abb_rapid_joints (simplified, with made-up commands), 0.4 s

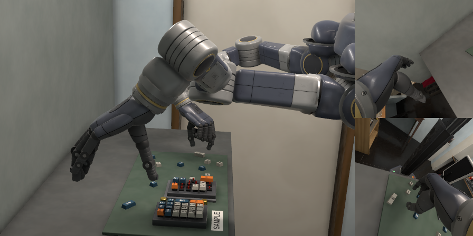R joints 44 87 -104 69 119 -102 -133, 431 -259 68, 0 0 -100, -93 38 0, 26, tips 15 19 124, 15 75 126, 7 44 74, -10 40 66, -22 39 59. L joints 5 97 70 74 -54 -101 -70, 523 481 287, 0 0 -100, -100 0 0, 96, tips 15 12 123, 21 -106 124, 4 -106 125, -13 -107 122, -28 -104 102. Torso joints 578. Base. Camera 344 1189 607, 11 -95 -30, -99 -12 2
T_ROB_R: MoveAbsJ [43.6,87.3,-103.7,68.9,119.4,-101.6,-133.1], v10, fine, tool0;
T_ROB_R: g_MoveTo 26.0;
T_ROB_R: Set_thumb [14.8,18.6,124.2];
T_ROB_R: Set_index [15.1,75.2,125.6];
T_ROB_R: Set_middle [6.7,43.9,74.0];
T_ROB_R: Set_ring [-9.8,40.1,65.9];
T_ROB_R: Set_little [-21.7,39.0,59.1];
T_ROB_L: MoveAbsJ [4.9,96.7,69.6,74.2,-53.8,-101.5,-69.6], v10, fine, tool0;
T_ROB_L: g_MoveTo 96.0;
T_ROB_L: Set_thumb [15.1,12.0,123.1];
T_ROB_L: Set_index [21.1,-105.7,124.2];
T_ROB_L: Set_middle [4.0,-106.2,125.3];
T_ROB_L: Set_ring [-12.5,-106.9,121.5];
T_ROB_L: Set_little [-28.1,-104.4,102.2];
Set_torso [578.0];
Set_base [0.0,0.0,0.0];

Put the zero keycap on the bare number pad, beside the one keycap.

T_ROB_R: MoveAbsJ [47.0,85.2,-104.5,62.9,116.9,-102.6,-137.8], v150, fine, tool0;
T_ROB_R: g_MoveTo 26.1;
T_ROB_R: Set_thumb [15.0,18.4,124.3];
T_ROB_R: Set_index [14.8,75.4,125.6];
T_ROB_R: Set_middle [6.7,43.9,73.8];
T_ROB_R: Set_ring [-9.8,40.1,65.5];
T_ROB_R: Set_little [-21.5,39.0,59.2];
T_ROB_L: MoveAbsJ [4.8,96.3,69.8,74.5,-53.5,-101.3,-69.8], v10, fine, tool0;
Set_torso [581.8];
Set_base [-0.1,0.0,0.0];
